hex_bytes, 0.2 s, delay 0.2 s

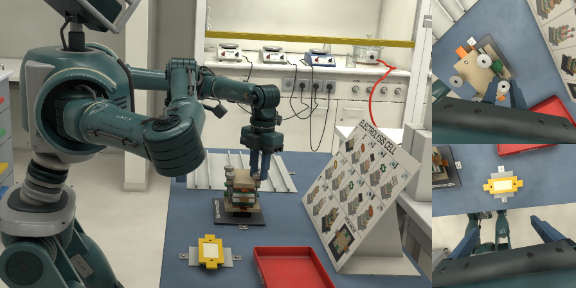R -61 403 1148, -1 100 -1, 16 0 -99, 110. L 140 492 1384, 0 100 0, 70 0 -71, 24. Base. Camera 619, 2 29 96, 100 -5 0

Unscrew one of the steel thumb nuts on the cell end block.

8008008008008008000007FF7F77FF80F804292FF9800800800
